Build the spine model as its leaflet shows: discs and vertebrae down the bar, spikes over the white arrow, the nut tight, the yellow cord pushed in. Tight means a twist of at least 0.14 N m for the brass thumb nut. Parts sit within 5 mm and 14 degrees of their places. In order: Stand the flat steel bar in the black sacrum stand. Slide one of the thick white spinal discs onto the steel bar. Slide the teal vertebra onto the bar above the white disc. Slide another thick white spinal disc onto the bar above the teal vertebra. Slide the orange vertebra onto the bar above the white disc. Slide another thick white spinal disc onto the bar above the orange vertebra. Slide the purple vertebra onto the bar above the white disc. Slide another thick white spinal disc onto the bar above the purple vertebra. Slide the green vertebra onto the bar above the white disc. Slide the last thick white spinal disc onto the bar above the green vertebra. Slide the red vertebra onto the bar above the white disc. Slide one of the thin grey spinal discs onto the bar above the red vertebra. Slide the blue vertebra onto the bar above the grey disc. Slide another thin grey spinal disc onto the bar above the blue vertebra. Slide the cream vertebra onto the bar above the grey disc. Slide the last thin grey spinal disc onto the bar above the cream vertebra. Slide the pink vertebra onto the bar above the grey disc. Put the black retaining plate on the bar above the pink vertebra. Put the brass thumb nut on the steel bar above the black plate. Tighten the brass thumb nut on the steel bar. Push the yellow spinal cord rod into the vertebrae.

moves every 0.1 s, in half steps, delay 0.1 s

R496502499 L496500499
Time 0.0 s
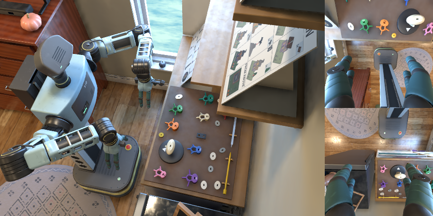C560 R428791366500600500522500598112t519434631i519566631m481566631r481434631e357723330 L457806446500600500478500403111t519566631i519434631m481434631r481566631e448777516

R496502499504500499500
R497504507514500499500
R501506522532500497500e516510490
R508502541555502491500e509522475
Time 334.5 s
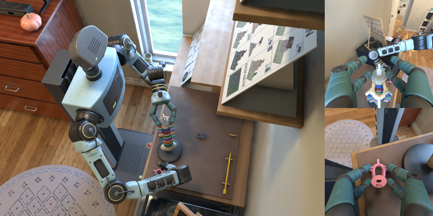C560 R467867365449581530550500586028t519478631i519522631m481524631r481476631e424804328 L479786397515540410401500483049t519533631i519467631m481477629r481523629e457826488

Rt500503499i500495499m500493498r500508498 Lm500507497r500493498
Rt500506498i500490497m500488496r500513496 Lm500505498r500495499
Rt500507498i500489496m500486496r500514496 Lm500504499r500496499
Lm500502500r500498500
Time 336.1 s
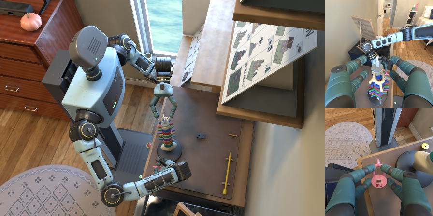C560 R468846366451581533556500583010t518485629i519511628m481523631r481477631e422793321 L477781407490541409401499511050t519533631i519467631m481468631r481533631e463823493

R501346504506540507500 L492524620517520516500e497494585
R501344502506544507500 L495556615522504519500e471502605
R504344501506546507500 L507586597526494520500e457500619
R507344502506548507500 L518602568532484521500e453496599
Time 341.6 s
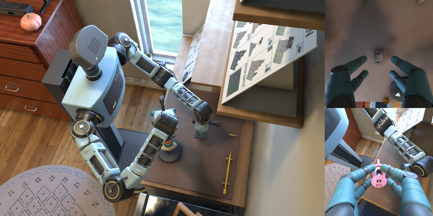C560 R478778400491581558599501514010t518485629i519511628m481523631r481477631e435771322 L522856416500600500476500403050t519533631i519467631m481468631r481533631e474811475

R499510502
R497508503
R497506503
hold
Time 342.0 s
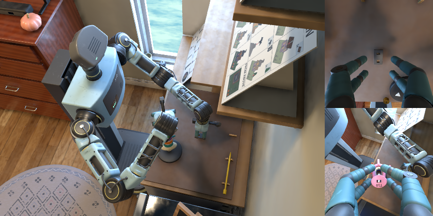C560 R478780400491581558599500514010t518485629i519511628m481523631r481477631e434772322 L522856416500600500476500403050t519533631i519467631m481468631r481533631e474811475

R499502502
hold
hold
hold
R497506503
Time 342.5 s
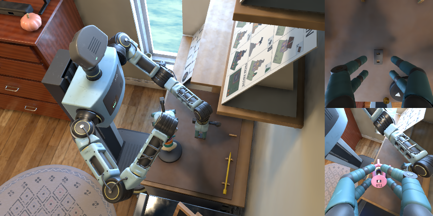C560 R478780400491581558599501514010t518485629i519511628m481523631r481477631e434772322 L522856416500600500476500403050t519533631i519467631m481468631r481533631e474811475

R497514505
R497518505
R499518504
hold
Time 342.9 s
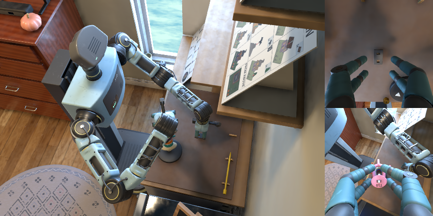C560 R478783400491581558599501514010t518485629i519511628m481523631r481477631e434773321 L522856416500600500476500403050t519533631i519467631m481468631r481533631e474811475

hold
hold
hold
L501522504500502500500t500495500i500505500m500505500r500495500
L501546504
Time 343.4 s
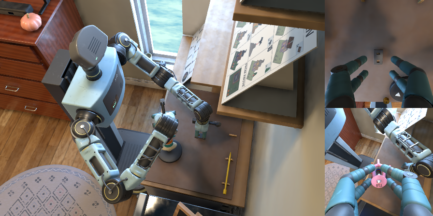C560 R478783400491581558599501514010t518485629i519511628m481523631r481477631e433774321 L522856416500600500476500403050t519533631i519467631m481468631r481533631e474811475

L501560504500502500500t500495500i500505500m500505500r500495500
L499560502i500504500m500504500r500496500
L499546502t500494499i500509498m500509498r500491498
L499532502t500498500i500503500m500503500r500497500
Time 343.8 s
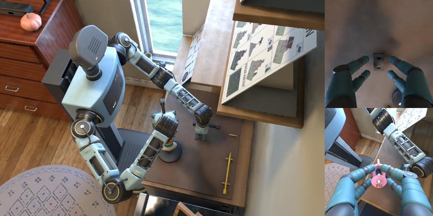C560 R478783400491581558599501514010t518485629i519511628m481523631r481477631e433774321 L522866416500600501475500403039t519528631i519472631m481473631r481527631e472812474

L499516502t500500501i500499500m500499500r500501500
Lt500502501
hold
Li500499500
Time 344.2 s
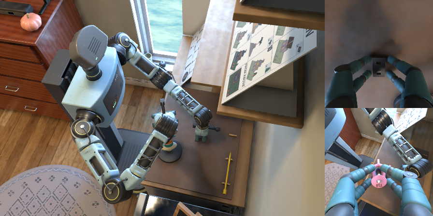C560 R478783400491581558599501514010t518485629i519511628m481523631r481477631e433774321 L522869416500600500475500403037t519527632i519473631m481474631r481526631e472812474

hold
Lt500494499i500506500m500505500r500495500
Rt500496501i500505501m500492498r500508497 L499500502i500510500m500510500r500490500
Rt500488502i500515503m500502500r500497500 Li500507500
Rt500483502i500521503m500509500r500490500 Lt500495500i500505500m500504500r500496500
